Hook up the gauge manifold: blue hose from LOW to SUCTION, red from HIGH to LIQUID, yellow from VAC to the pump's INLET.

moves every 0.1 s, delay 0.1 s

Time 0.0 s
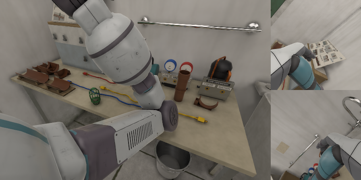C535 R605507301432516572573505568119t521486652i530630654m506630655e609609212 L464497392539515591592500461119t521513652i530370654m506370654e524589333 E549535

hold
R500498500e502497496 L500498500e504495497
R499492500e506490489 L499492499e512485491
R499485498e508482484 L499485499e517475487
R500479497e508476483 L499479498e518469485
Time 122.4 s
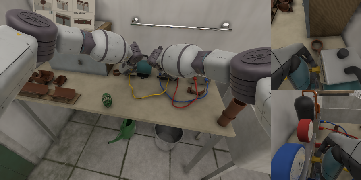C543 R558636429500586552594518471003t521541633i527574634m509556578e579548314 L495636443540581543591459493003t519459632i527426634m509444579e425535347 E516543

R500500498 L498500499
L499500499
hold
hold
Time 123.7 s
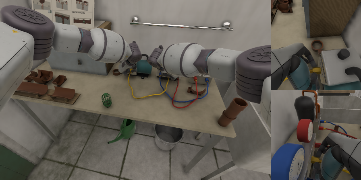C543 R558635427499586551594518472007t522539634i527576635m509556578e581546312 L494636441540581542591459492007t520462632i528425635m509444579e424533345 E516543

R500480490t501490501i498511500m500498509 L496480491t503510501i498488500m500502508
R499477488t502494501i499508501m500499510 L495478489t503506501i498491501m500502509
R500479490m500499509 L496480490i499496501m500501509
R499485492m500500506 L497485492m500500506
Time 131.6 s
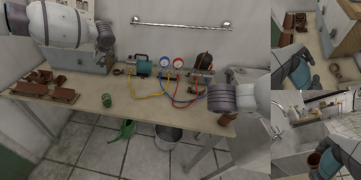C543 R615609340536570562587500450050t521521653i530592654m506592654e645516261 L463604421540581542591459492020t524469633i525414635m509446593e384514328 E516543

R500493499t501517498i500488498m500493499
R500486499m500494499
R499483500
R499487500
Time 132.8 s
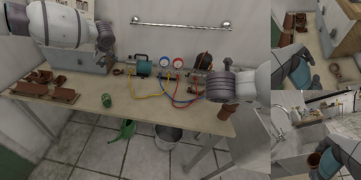C543 R610599345535571561587500451049t521522653i530591654m505591654e643512263 L463604421540581542591459492020t524469633i525414635m509446593e384514328 E516543

R467480538500499501500e470488532
R465483539
R464486540
R464490541
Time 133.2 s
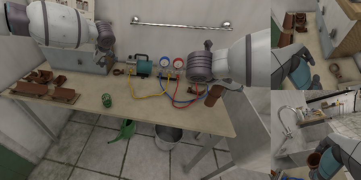C543 R598592360534571561587500451049t521522653i530591654m505591654e631507276 L463604421540581542591459492020t524469633i525414635m509446593e384514328 E516543

R463491542t503517497i499489498
R463492542
R463494541
R463496541e458505529
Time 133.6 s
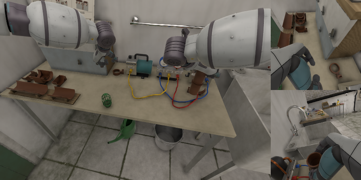C543 R580588380534572561587500451049t522522653i530591654m505591654e616508290 L463604421540581542591459492020t524469633i525414635m509446593e384514328 E516543

R465499542501500500500e456507528
R466502542e455509526
R471508538501500500500e460513522 Le501498500
R477511531
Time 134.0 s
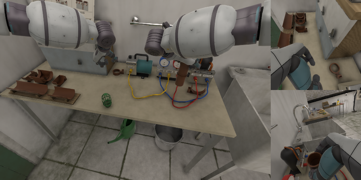C543 R565588398534572561587500451049t522522653i530591654m505591654e597511303 L463604421540582542591459492020t524469633i525414635m509446593e384513328 E516543

R487513519
R496517508501500500500
R501511502
hold
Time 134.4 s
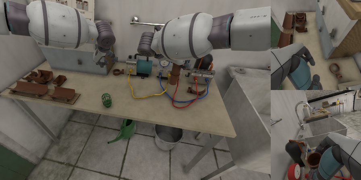C543 R560593405535571561587500450049t522522653i530591654m505591654e586517309 L463604421540581542591459492020t524469633i525414635m509446593e384513328 E516543

hold
hold
R500509499
R500519499
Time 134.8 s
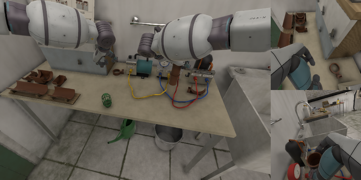C543 R560595406535571561587501450049t522522653i530591654m505591654e586518309 L463604421540581542591459492020t524469633i525414635m509446593e384513328 E516543

R500525499
R499524500
R499519500
R499514499
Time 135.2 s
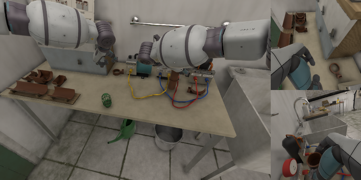C543 R560605405535571561587501450049t522522653i530591654m505591654e585523310 L463604421540581542591459492020t524469633i525414635m509446593e384513328 E516543

R500511499
R500509500t501517497
R500505500
hold
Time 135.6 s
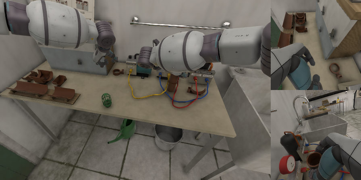C543 R560609405535571561587501450049t522522653i530591654m505591654e585527311 L463604421540581542591459492020t524469633i525414635m509446593e384513328 E516543

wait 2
R501502500t500508499i500494499m500497499
Rt499500500i500499500m500499500
Rt500499500i500501500m500501500
hold
Rt500500499i500501500m500502500
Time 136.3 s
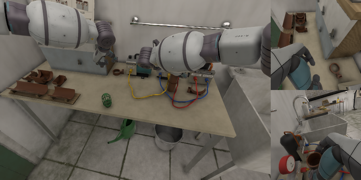C543 R560609405535571561587501450052t522520653i530592654m505591654e585527311 L463604421540581542591459492020t524469633i525414635m509446593e384513328 E516543

Rt500499500i500501500m500502500
Rt500495500i500506500m500506500
Rt500492500i500510500m500509500
Rt500491500i500511500m500512500
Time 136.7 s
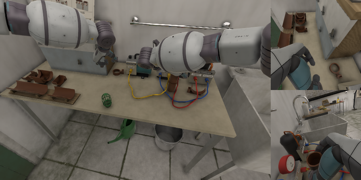C543 R560610405535571561587501450055t522518653i530594655m505594654e585527311 L463604421540581542591459492020t524469633i525414635m509446593e384513328 E516543

Rt500490500i500511500m500512500
Rt500494500
hold
hold
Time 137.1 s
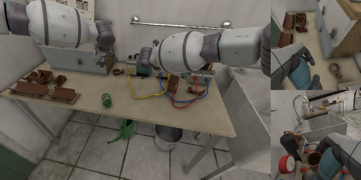C543 R560609405535571561587501450081t522507653i530608655m505608654e585527311 L463604421540581542591459492020t524469633i525414635m509446593e384513328 E516543

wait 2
R500498500
R498494498
R496489494
R494481489
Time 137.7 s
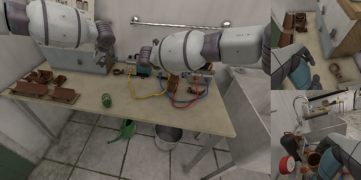C543 R559608404535571561587501450081t522507653i530609655m505609654e585526310 L463604421540581542591459492020t524469633i525414635m509446593e384513328 E516543

R492473485
R493469479
R497471474
R506477469
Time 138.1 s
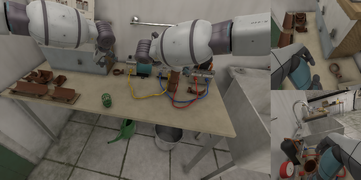C543 R556596397535571562587501450081t522507653i530609655m505609654e588519308 L463604421540581542591459492020t524469633i525414635m509446593e384513328 E516543

R516485464e523473484
R522492463e522469482
R522494466e522478483
R518496472e519487486
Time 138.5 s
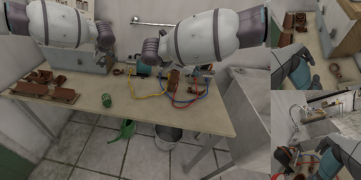C543 R563590382534570562587501451081t522507653i530609655m505609654e597508302 L463604421540581542591459492020t524469633i525414635m509446593e384513328 E516543

R513498480e516493489
R508499488
hold
hold
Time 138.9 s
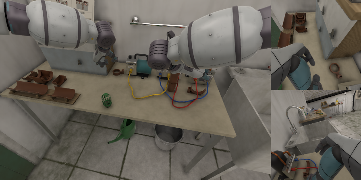C543 R568589374535571562587501450081t522507653i530609655m505609654e605504297 L463604421540581542591459492020t524469633i525414635m509446593e384513328 E516543

hold
hold
L500500500
hold
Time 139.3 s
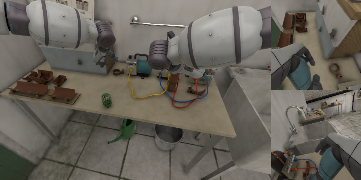C543 R568589374535571561587500450081t522507653i530609655m505609654e605504296 L463604421540581542591459492020t524469633i525414635m509446593e384513328 E516543

hold
hold
hold
hold
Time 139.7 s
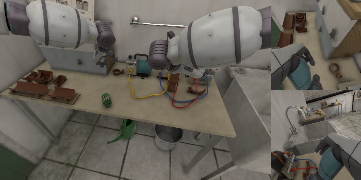C543 R568589374535571561587500450081t522507653i530609655m505609654e605504297 L463604421540581542591459492020t524469633i525414635m509446593e384513328 E516543

hold
hold
hold
hold
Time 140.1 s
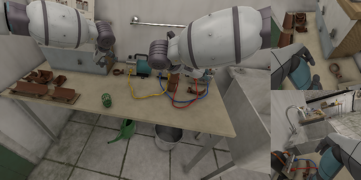C543 R568589374535571561587500450081t522507653i530609655m505609654e605504297 L463604421540581542591459492020t524469633i525414635m509446593e384513328 E516543

done
